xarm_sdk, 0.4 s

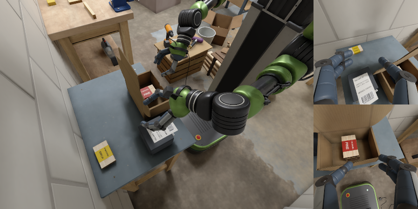R 411 -119 147, 61 -18 -77, -13 -98 12, 60, tips 0 -39 145, 12 38 147, -12 38 147. L 601 125 250, 74 -38 -56, -44 -90 3, 60, tips 0 39 145, 12 -38 147, -12 -38 147. Base. Camera 688 332 662, -26 -46 -85, -88 48 2
right.set_servo_cartesian([411.2, -118.9, 146.9, 171.1, -38.9, -2.0])
right.set_gripper_position(405)
right.move_thumb(0.0, -39.3, 145.3)
right.move_index(11.5, 37.9, 146.7)
right.move_middle(-11.5, 37.9, 146.8)
left.set_servo_cartesian([601.1, 125.0, 250.3, 177.3, -56.1, -23.8])
left.set_gripper_position(406)
left.move_thumb(0.0, 39.2, 145.2)
left.move_index(11.5, -38.3, 146.7)
left.move_middle(-11.5, -37.9, 146.5)
base.move(0.0, 0.0, 0.0)

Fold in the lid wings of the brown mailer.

right.set_servo_cartesian([413.8, -117.9, 146.2, 171.0, -38.8, -2.0])
right.set_gripper_position(409)
right.move_thumb(0.0, -40.1, 145.3)
right.move_index(11.5, 38.2, 146.7)
right.move_middle(-11.5, 38.2, 146.8)
left.set_servo_cartesian([603.9, 125.8, 249.1, 177.2, -56.0, -23.7])
left.set_gripper_position(407)
left.move_thumb(0.0, 39.5, 145.2)
left.move_index(11.5, -38.2, 146.7)
left.move_middle(-11.5, -38.2, 146.5)
base.move(-65.2, 13.2, 0.0)
